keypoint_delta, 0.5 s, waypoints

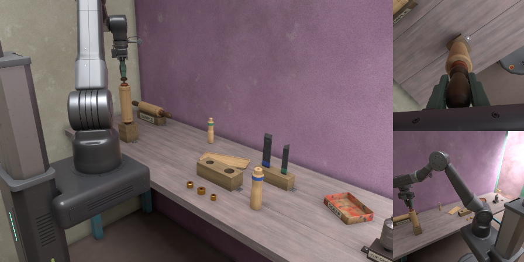R -345 338 1552, 0 100 0, 26 0 -97, 29. Base. Camera 676, 0 38 93, 100 1 0

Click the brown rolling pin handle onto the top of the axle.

R500524497508500474492500530 B500500500
